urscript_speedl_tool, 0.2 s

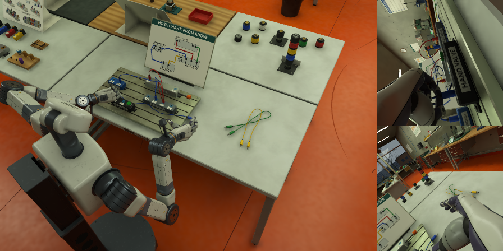R -75 1164 952, -10 38 92, 99 6 9, 96, tips 15 -12 123, 21 106 124, 4 106 125, -13 107 122, -28 104 102. L -457 1314 1289, 22 42 88, -97 15 16, 0, tips 17 -42 106, 19 -50 107, 7 -45 63, -10 -43 56, -22 -42 51. Base. Camera 1400, -3 78 62, 100 4 0

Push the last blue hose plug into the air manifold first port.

speedl(in_tool([0.000, 0.000, 0.000, 0.00, 0.00, 0.00]), a=5) # right
rq_move(0) # right
set_thumb([0.000, 0.000, 0.000]) # right
set_index([0.000, 0.000, 0.000]) # right
set_middle([0.000, 0.000, 0.000]) # right
set_ring([0.000, 0.000, 0.000]) # right
set_little([0.000, 0.000, 0.000]) # right
speedl(in_tool([0.000, 0.000, 0.000, 0.00, 0.00, 0.00]), a=5) # left
rq_move(255) # left
set_thumb([-0.018, 0.111, 0.073]) # left
set_index([-0.025, -0.112, 0.073]) # left
set_middle([0.000, 0.006, 0.022]) # left
set_ring([0.000, 0.006, 0.018]) # left
set_little([0.001, 0.005, 0.012]) # left
set_base([0.000, 0.000, 0.00])
